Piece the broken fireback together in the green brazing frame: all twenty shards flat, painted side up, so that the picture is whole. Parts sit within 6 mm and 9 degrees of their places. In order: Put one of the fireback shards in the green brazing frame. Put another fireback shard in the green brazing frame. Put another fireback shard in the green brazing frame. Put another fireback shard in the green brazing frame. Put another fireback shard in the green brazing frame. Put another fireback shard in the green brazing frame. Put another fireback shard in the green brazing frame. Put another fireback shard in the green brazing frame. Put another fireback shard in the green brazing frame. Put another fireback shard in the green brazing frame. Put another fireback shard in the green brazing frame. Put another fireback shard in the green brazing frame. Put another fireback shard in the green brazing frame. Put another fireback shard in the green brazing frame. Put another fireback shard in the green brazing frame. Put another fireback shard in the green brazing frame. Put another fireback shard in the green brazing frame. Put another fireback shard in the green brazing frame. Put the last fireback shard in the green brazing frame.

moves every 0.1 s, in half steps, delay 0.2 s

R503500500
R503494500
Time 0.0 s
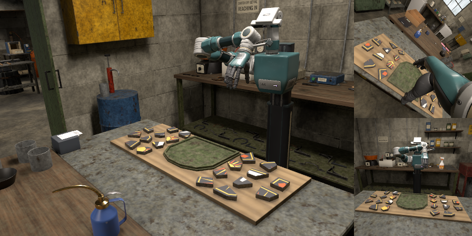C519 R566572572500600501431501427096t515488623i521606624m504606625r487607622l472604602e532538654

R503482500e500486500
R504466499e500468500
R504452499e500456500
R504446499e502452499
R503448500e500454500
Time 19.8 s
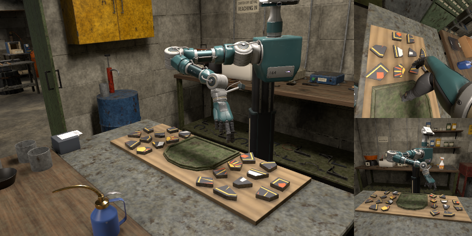C519 R547617537502598519513518402092t515493625i523600625m506600625r490540566l479539560e494546615

R580498416492472499500
R580498416490470500500
R580500419492470499500
R579502417492472499500
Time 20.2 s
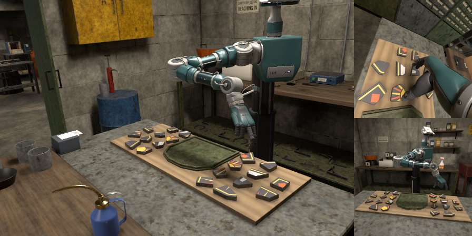C519 R563617519499599514532513406092t515493625i523600625m506600625r490540566l479539560e499556595

R575516419490472497500
R573536423490472497500
R559564438492472496500
R547584452492472496500
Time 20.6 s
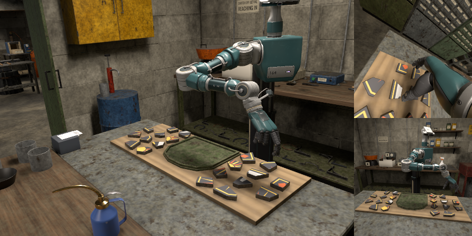C519 R578618502498600508550508414092t515493625i523600625m506600625r490540566l479539560e509564577

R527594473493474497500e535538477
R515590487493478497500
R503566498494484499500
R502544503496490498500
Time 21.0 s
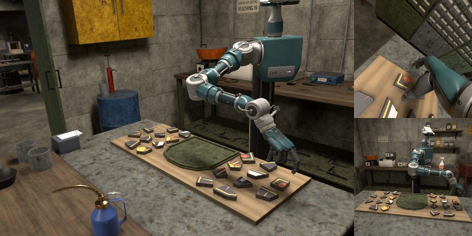C519 R587631491499600504565504424092t515493625i523600625m506600625r490540566l479539560e519572568

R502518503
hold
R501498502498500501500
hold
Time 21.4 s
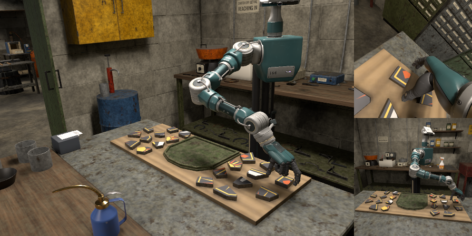C519 R588643490500600501572501431092t515493625i523600625m506600626r490540566l479539560e521576568

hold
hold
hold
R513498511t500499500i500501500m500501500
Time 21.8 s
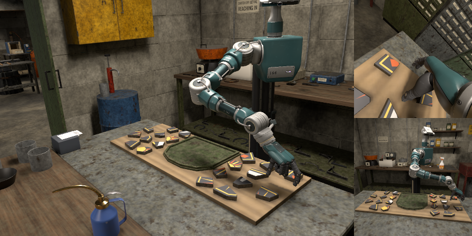C519 R588643490500600501572501431092t515493625i523600625m506600626r490540566l479539560e521576568

R524498520500498500500
R544500535500494500500
R560500546500490500500
R566500551500488500500
